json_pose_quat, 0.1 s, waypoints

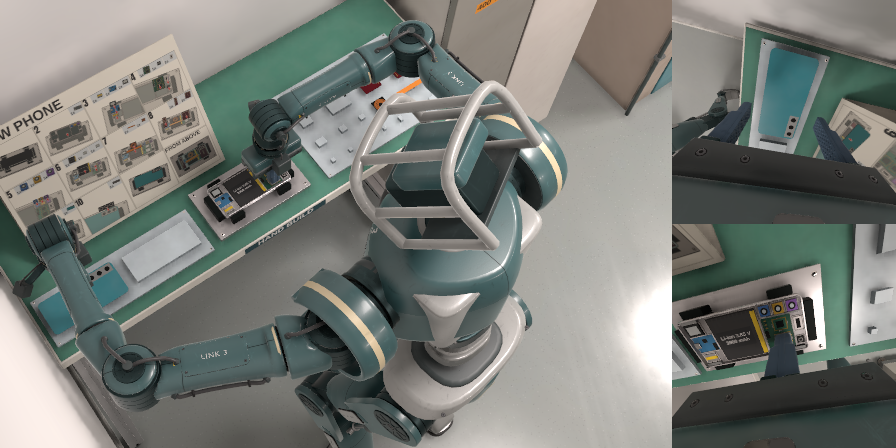R 437 -3 38, 0 -1 -100, -16 -99 1, 0. L 509 432 77, 0 0 -100, 99 -16 0, 88. Base. Camera -268 618 1725, 29 -34 -90, -71 -70 4
{"right": {"position": [0.437, -0.003, 0.038], "rotation": [0.003, 0.997, -0.078, -0.002], "gripper": 0.000}, "left": {"position": [0.509, 0.432, 0.077], "rotation": [0.000, 0.760, 0.650, 0.000], "gripper": 0.088}, "base": [0.000, 0.000, 0.000]}

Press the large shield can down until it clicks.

{"right": {"position": [0.437, -0.003, 0.029], "rotation": [0.004, 0.997, -0.082, -0.003]}, "left": {"position": [0.510, 0.432, 0.077], "rotation": [0.000, 0.763, 0.646, 0.000]}}
